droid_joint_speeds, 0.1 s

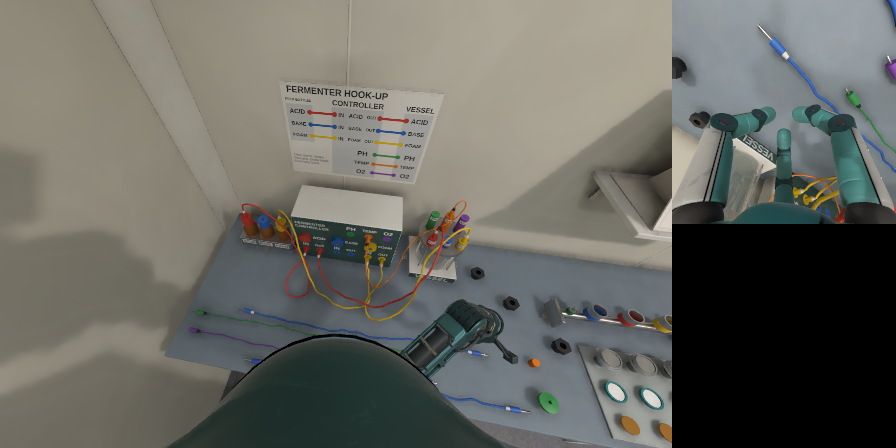R joints 55 7 100 -19 -63 -142, 314 -370 112, 17 -12 -98, -4 99 -13, 24, tips 0 -21 153, 18 10 152, -17 10 152. Torso joints 837. Base. Camera 105 -1 875, 61 -1 -79, -1 -100 0

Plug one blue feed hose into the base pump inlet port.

[0.23, 0.21, -0.64, 0.29, 0.21, -0.75, 0.84, 0.000, 0.000, 0.000, 0.000, 0.000, 0.000, 0.000, 0.000, 0.000, 0.000, 0.000, 0.000, 0.00]
